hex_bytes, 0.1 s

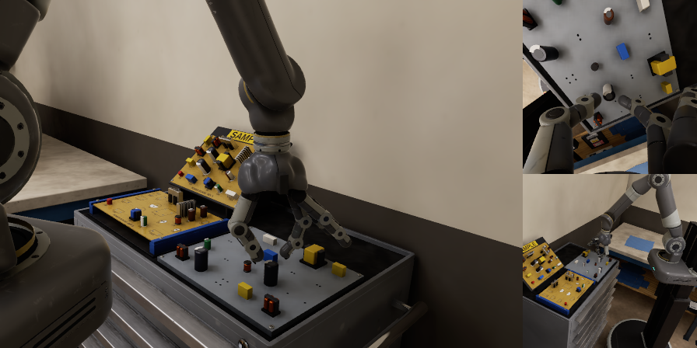R 35 310 658, 6 100 2, 96 -6 26, 28, tips 0 -27 176, 30 122 160, 0 25 178, -30 124 157. Base. Camera 378, 1 26 97, 100 -5 0

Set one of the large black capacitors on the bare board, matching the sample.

800800800800800800CFD800800800800800800800800800800800800800800800
